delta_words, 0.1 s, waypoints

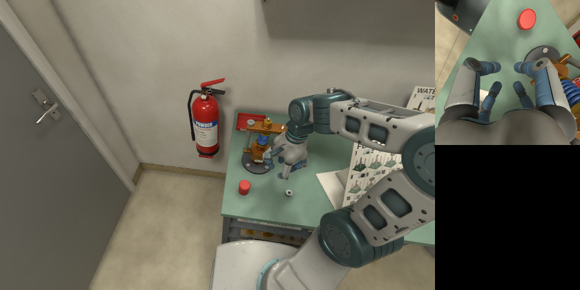R 226 589 378, 0 100 0, 22 0 98, 44, tips 0 -31 157, 31 0 157, 0 31 158, -31 0 157. Base. Camera 1559, 0 78 63, 100 0 0

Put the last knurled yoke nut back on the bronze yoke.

R right 43 down 50 near 24 ccw 36 open 1t500500500i500500500m500500500r500500500 B500500500
